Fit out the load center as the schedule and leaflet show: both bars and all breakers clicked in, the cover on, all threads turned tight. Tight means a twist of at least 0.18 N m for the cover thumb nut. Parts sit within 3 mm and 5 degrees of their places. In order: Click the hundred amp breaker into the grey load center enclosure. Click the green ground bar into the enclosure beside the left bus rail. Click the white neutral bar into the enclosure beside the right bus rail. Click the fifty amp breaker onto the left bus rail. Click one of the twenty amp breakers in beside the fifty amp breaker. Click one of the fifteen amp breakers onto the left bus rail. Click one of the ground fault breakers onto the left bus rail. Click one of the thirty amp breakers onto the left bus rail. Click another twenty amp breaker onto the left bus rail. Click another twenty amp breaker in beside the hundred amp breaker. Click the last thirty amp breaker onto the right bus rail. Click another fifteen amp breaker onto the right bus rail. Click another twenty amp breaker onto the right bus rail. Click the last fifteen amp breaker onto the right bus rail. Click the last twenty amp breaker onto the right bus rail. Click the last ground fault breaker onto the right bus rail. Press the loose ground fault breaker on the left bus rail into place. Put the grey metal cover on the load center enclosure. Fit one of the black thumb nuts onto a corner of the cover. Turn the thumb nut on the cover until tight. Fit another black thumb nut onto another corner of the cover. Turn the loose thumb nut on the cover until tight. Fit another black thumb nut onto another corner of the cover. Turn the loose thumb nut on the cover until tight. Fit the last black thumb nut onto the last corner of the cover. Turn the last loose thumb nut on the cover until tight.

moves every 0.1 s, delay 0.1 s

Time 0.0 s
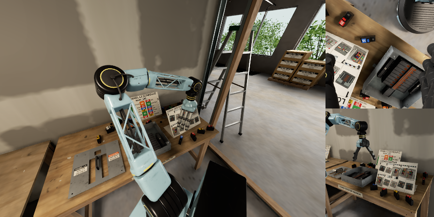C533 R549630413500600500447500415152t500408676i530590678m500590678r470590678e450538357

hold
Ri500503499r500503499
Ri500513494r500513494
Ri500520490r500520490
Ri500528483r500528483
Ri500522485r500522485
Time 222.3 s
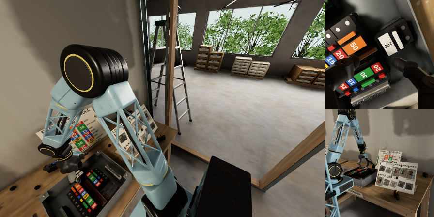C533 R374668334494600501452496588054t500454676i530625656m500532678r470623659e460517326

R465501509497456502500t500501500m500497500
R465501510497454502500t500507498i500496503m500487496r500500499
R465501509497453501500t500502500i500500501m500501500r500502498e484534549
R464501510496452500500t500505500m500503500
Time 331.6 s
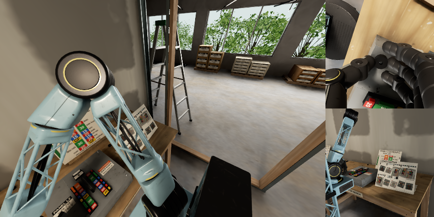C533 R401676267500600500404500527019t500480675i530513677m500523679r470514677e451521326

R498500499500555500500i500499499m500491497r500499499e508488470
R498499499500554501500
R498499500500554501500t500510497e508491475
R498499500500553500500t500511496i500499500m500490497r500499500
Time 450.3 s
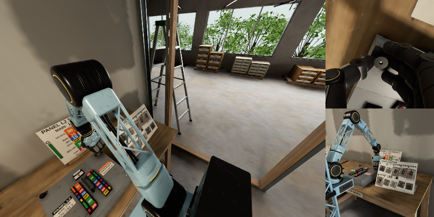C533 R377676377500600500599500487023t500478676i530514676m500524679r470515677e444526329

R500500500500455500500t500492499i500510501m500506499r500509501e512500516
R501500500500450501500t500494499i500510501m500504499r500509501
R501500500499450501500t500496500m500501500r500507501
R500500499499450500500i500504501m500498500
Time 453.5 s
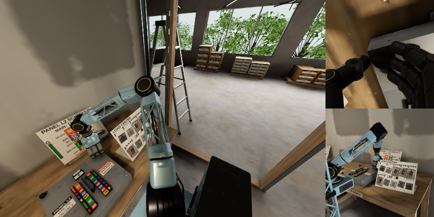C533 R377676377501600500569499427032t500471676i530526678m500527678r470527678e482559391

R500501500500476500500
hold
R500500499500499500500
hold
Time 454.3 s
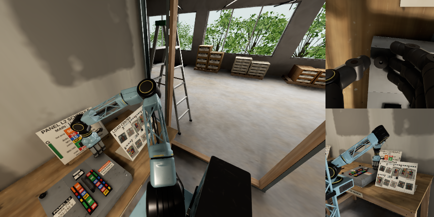C533 R377676377501600500587499451030t500472676i530525678m500526678r470526678e483564395

Rt500505500i500495500m500498500r500496500
R500500500500501500500t500505500i500495500m500500499r500496500
R499500500500502500500t500505500r500496500
R500500500500508500500t500501500i500499500m500498499r500501500
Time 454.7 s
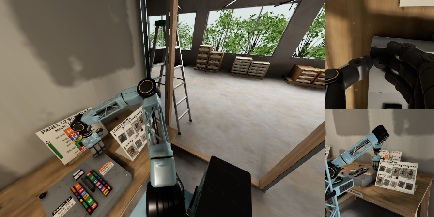C533 R377676377501600500586499450024t500477676i530519678m500524678r470520678e483564394

R500500500500523500500t500507497i500497498m500493498r500498499
R501500500500537500500t500514494i500493497m500488497r500494498e496484489
R501499500501544500500t500519492i500491497m500487497r500491497
R501499500501546500500m500488497e494480485
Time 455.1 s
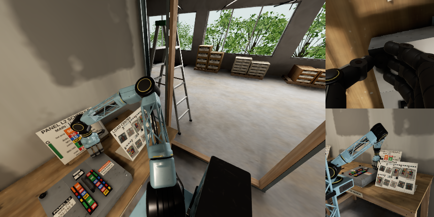C533 R377677377500600500563500422020t500480675i530514676m500523678r470517677e482560392

R501499499500547500500i500495499m500486496r500495498
R502499499500548500500t500517493
R502499498500549500500r500498500
R501499497500549500500t500516494e490480480
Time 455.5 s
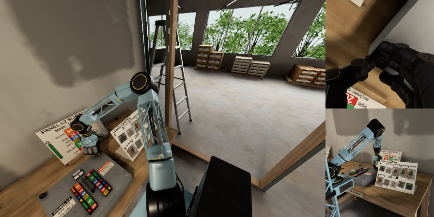C533 R377677377500600500501500400019t500481675i530508675m500523678r470511674e479552385

R501499498500548500500t500515494i500501500r500500501
R501499497500549500500t500514494m500487496r500501500
R500499497501550500500t500513495i500502501m500488497r500502501e488482478
R500499497500550500500t500511496i500502501m500489497r500502501
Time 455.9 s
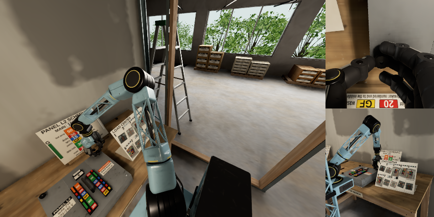C533 R378677377500600500436500423019t500480675i530508675m500523678r470510675e475544376

R499499497500550500500r500502501
R499499497500550500500
R498499497500550499500t500511496i500501500m500490497
R498499497500551500500t500511496r500501500e486488479
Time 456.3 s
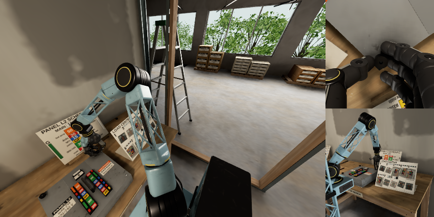C533 R378676377500600500401500483019t500480676i530510676m500522678r470512676e470537367

R498500497501551500500t500510496i500502500
R498499498501552500500m500491498r500501500
R497499498500552500500t500511496
R497499499500553500500t500512495i500499500m500490497e487493480
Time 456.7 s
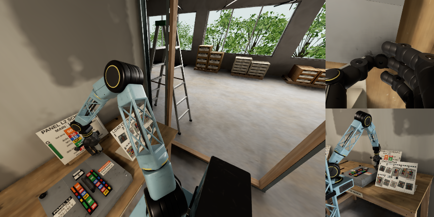C533 R378677377501600500416500554020t500479676i530512676m500522679r470513676e464532358

R497500499500553500500t500513495r500499500
R497500499501553500500m500489497
R497499500501552500500
R497499500501552500500e487495482
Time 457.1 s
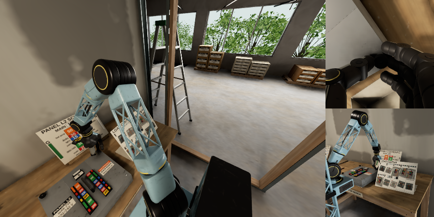C533 R378676376501600500475500597019t500480676i530511676m500522679r470513676e458529350

R497499501500553500500
R497499501500553500500t500511496m500490497r500501500
R497499501501553500500t500510496i500501501
R498499502501553500500
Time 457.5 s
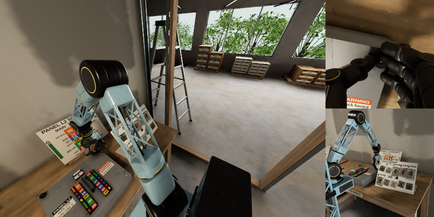C533 R378677376501600499547500588019t500480676i530511676m500523679r470513676e453527342

R499499502501553500500e489498484
R499500502500552500500
R500500502500552500500t500509497
R500499502501553500500
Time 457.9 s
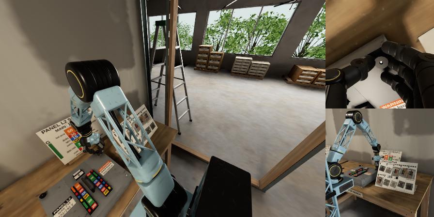C533 R377677376500600499594500533019t500480675i530512676m500523679r470513676e449526335

R500499501501545500500
R500499501500526500500
hold
hold
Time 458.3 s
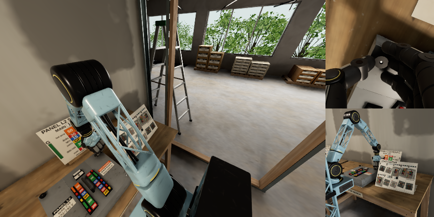C533 R377677376500600499598500482019t500480676i530512676m500523679r470513676e445526329

Rt500507498m500492498
Rt500503499m500496499
Rt500499500m500500499
R501500501500497500500i500501500m500501500r500501500
R501500500500489500500t500499500i500502500r500502500
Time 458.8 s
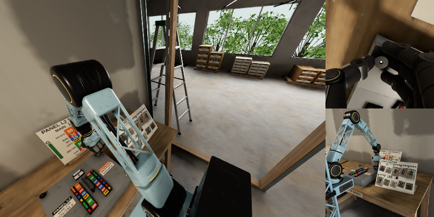C533 R377676376500600499598500483022t500479676i530512676m500524679r470513676e444526329

R500500500500479500500m500501500e506500508
R500500500500466500500t500498500i500503500m500502500r500503500
R500500500500455500500t500494499i500508500m500506499r500507500
R501500499500449500500t500492499i500511501r500509501e513501517
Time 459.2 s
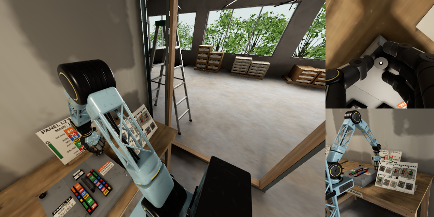C533 R377676377500600500598500519025t500477676i530514676m500526679r470516676e446526332

R501500498500448500500t500494499i500510501m500502499r500508501
R501500500499449500500t500497500i500507501m500498499r500506501
R500500500499449500500m500497500r500504502
R500500500499449501500r500502501e513503520
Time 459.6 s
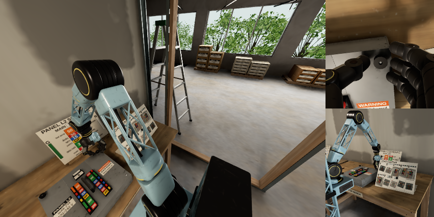C533 R377676376501600500560499580034t500471675i530525677m500528678r470525677e451526339

R501500499499448501500
R501499500499449500500t500501500
R500500500500449500500e513506520
R500500500500449500500
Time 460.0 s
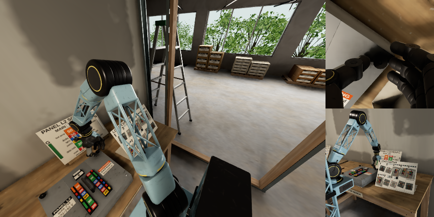C533 R377676376501600500491500600033t500471675i530526678m500527678r470526678e456528346

R501500501499448500500
R500500500499449500500
R500501500499449500500e514509522
R501500500499449500500
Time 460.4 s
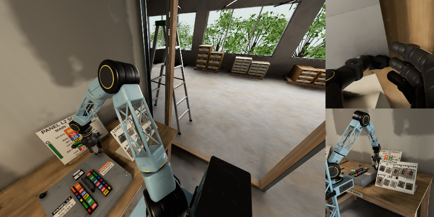C533 R378676376501600500426500568032t500471675i530526678m500527678r470526678e461530354

R501500501499449500500
R500500501500449501500e514511523
R500500500500448501500
R500500501499448500500
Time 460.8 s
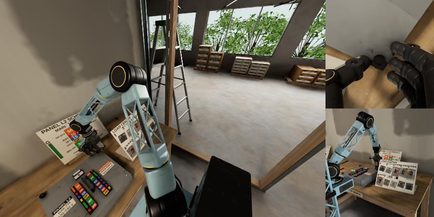C533 R378676377500600500400500501032t500471675i530526678m500527678r470526678e467534363

R499500500499449500500
R499501500500451500500e512517523
R501500500500451500500
R500500500500451500500
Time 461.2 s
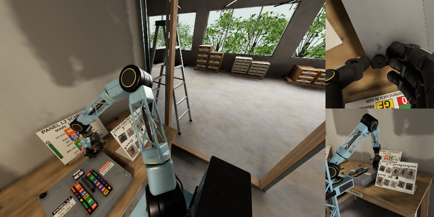C533 R378676377500600500425500434032t500471675i530526678m500527678r470526678e472540372

R499500500500451500500e511519522
R499501500500451500500
R500500501499452500500
R500500500500453500500
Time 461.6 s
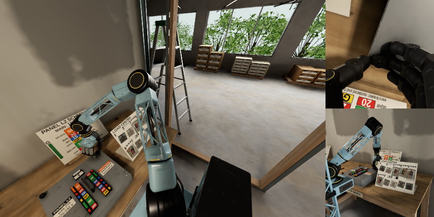C533 R377676377500600500485500401032t500471675i530526678m500527678r470526678e477548381

R500500499500453500500e509521519
R500501499500452500500
R500501501499453500500
R500500500500454500500e507522516
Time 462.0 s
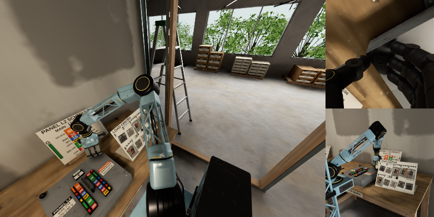C533 R378676377500600500551500414032t500471675i530526678m500527678r470526678e481556389

R499500499500456500500
R499500499500471500500
R500500500500488500500
hold
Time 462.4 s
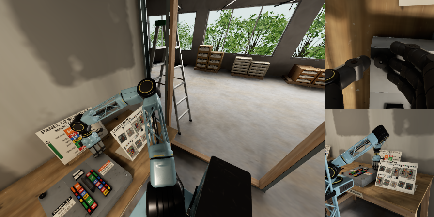C533 R377676376500600500586500449032t500471675i530526678m500527678r470526678e483564394

hold
Rm500498500r500499500
R499500499500501500500t500504500i500496500m500495500r500495500
Rt500507500i500493500m500495500
R500500500500501500500t500504500i500496500m500495500r500495500
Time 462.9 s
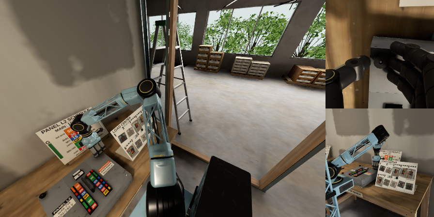C533 R377676377500600500586500449030t500472675i530525678m500525678r470525678e483564394

R500500501500502500500t500504500i500496500m500500499r500495500
R500500500500506500500t500504500i500496500m500500499r500495500
R500500500500520500500
R500500500500534500500t500502500i500501500m500497500r500499500e496486491
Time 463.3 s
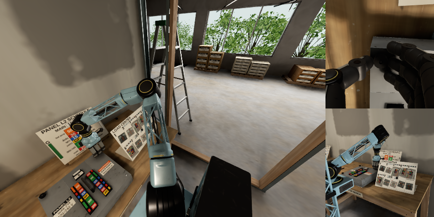C533 R377676377501600500584500446024t500477675i530520678m500525678r470519678e483563394

R501499500500543500500t500508497i500498499m500493499r500497499
R501500501500546500500t500516493i500494497m500489497r500493497e494481485
R502500500500547500500t500518492i500492497m500489496r500492496
R502500499500548500500t500518492i500492498m500488496r500493497e492480482
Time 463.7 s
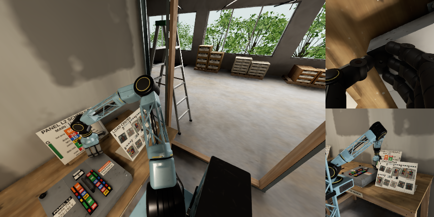C533 R377677377500600500543500410020t500479675i530517677m500523678r470515677e481556389

R502499498500548500500t500517493i500496499r500496499
R502499498500548499500m500487496e490480481
R502499497500548499500
R501499497500549500500e489481479
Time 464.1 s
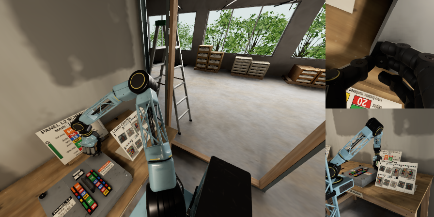C533 R377677377500600500477500403019t500481675i530510675m500523678r470508674e477548381

R501499497501550500500
R500499496500550500500e487482477
R499499496500550500500e487484478
R499499496500550500500e487485478
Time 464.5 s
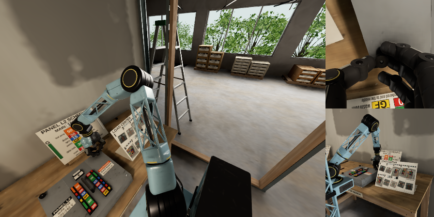C533 R378677377500600500419500441019t500481675i530510674m500523678r470508674e472541372

R498499496500550499500e486486477
R498499496500551500500t500516493e486487477
R497499497501551500500t500515494e486488477
R497499497501551500500r500501500
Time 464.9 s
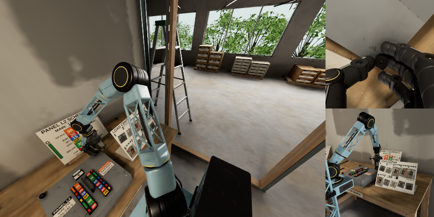C533 R378677377500600499400500508019t500480675i530510674m500523678r470508674e467535364

R496499497500552500500
R496499498500553500500m500488496
R496499499500553500500e486492480
R496499499501552500500e487493481
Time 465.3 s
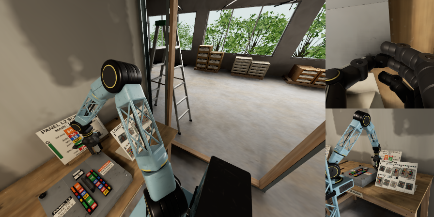C533 R378676376501600500432501573019t500480675i530510674m500523678r470509674e461530354

R496499500501552500500m500487496
R496499500500553500500
R496499501500553500500t500516494r500499500
R496499502501552500500m500486496
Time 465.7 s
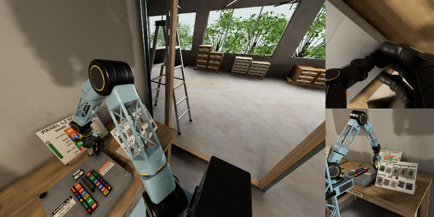C533 R378677376501600499500501600019t500480675i530510674m500523678r470509674e456528347

R497499502501552500500e488497482
R497499502501553500500t500515494
R498499503501553500500t500513495i500501501m500486496r500501501
R499499503501553500500t500512495m500487496e489498484
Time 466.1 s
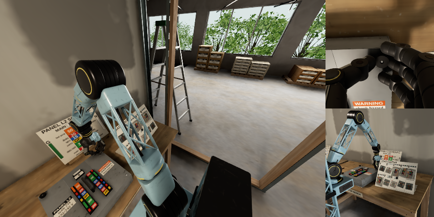C533 R377676376501600499568500574019t500481675i530510674m500524678r470508674e451526339

R500499503501553500500t500511496
R500499503500553500500t500510496i500501500m500487496r500501500
R500499503500548500500t500510496m500488496r500502500
R501499502501530500500t500509497i500502501m500489497r500502501
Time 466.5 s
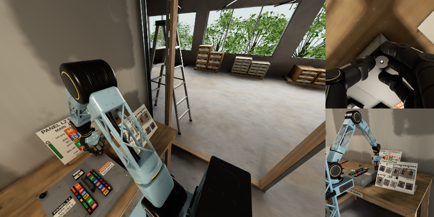C533 R377676376500600499600500508020t500481675i530511675m500524679r470509675e446526332

Rt500508497
Rt500509497
Ri500499500m500488496r500499500
Rt500507498i500499500m500492498r500499500
Rt500502499i500499500m500498499r500500499
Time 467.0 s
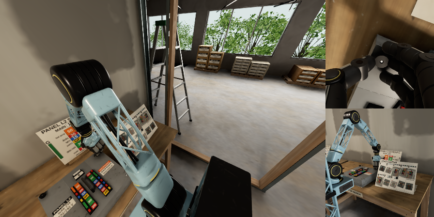C533 R377676376500600500598500481020t500480676i530512676m500524679r470510676e445526329

Rt500499500i500501500m500501500r500501500
R501500502500499500500i500502500r500502500
R501500501500496500500t500499500m500501500
R501500501500488500500i500502500m500501500r500503501
R501500500500478500500t500497499i500504500m500503499r500504500
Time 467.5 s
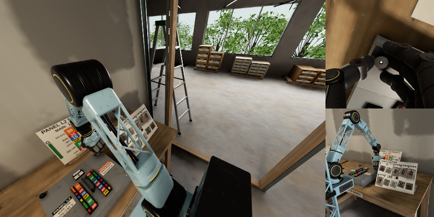C533 R377676376500600500599500485024t500478676i530513676m500526679r470512676e445526329

R500500500499465500500t500493499i500510501m500506499r500511501e509501514
R500500499499454500500t500492499i500511501m500504499r500512501
R500500500500449500500t500495500i500509501m500501500
R501500499500448500500i500505501m500498500r500505501e512501518
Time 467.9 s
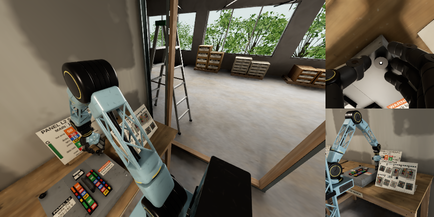C533 R377676376500600500593500537035t500472675i530523677m500530678r470523677e448526334

R500500499500449500500m500497500
R501500500499449500500r500502501
R500500499499449500500
R500500500499449500500m500499500e514504520
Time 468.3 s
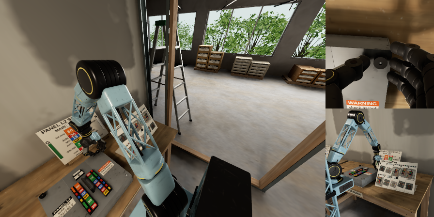C533 R377676376501600500544500590033t500471675i530526678m500527678r470526678e452527341

R501500500499449501500
R501500501499449501500
R501500500500448500500i500501500e513506520
R500500500500448500500
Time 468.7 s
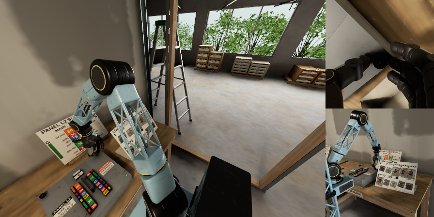C533 R377676376500600500472500596033t500471675i530526678m500527678r470527678e457528348

R501500500499449500500
R501500500499449500500
R500500500500449500500e514510523
R500500501500449500500
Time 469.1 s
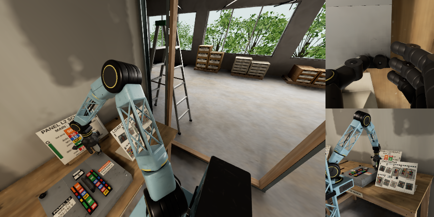C533 R378676376500600500415500552033t500471675i530527678m500527678r470527678e463531356

R500500501499449500500
R500500500499449500500
R500501500499449500500
R500501501500449500500e513516524
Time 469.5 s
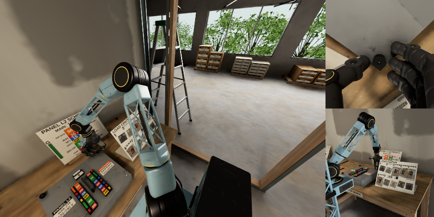C533 R378676377500600500402500482033t500471675i530527678m500527678r470527678e468536365

R500500501500450500500
R500500500499451500500
R499500500499451500500e512519523
R499500500500451500500
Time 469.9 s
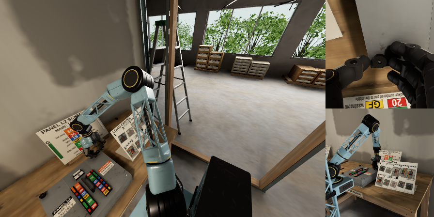C533 R378676377500600500438500422033t500471675i530527678m500527678r470527678e473542375

R500501500500452500500
R500500499500452500500e511520521
R500500500500452500500
R500501501500453500500
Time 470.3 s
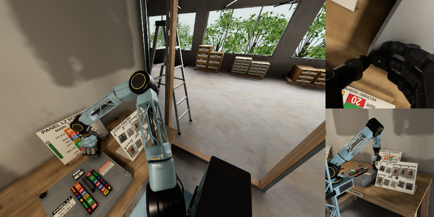C533 R377676377500600500502500400033t500471675i530527678m500527678r470527678e478550383

R499500499499453500500e508522518
R499500499499453500500
R500500501500453500500e508523517
R500500500500457500500
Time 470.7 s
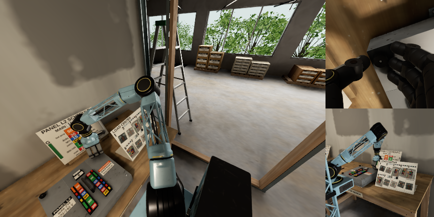C533 R377676377501600500564499423033t500471675i530527678m500527678r470527678e481559391

R500501499500473500500
hold
hold
hold
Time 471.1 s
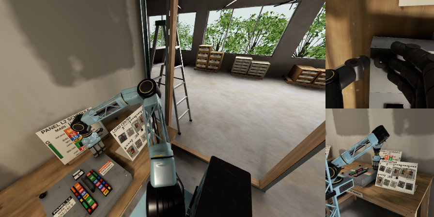C533 R377676377500600500585499448033t500471675i530527678m500527678r470527678e483564395

Rt500501500i500499500m500498500r500497500
Rt500504500i500495500m500495500r500495500
Rt500508500i500492500r500494499
R500500500500501500500t500509500i500496500m500495500r500494499
R500500500500502500500t500504500i500495500m500501500r500495500
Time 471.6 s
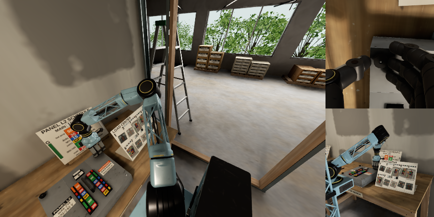C533 R377676377501600500585499448026t500474675i530523678m500524678r470523678e483564395

R500500500500506500500t500504500i500496500m500501500
R500500500500520500500t500502499i500498500m500497499r500500499
R500500500500535500500t500510496i500496498m500492498r500497498e496485490
R500499500500544500500t500516493i500493497m500488497r500494497
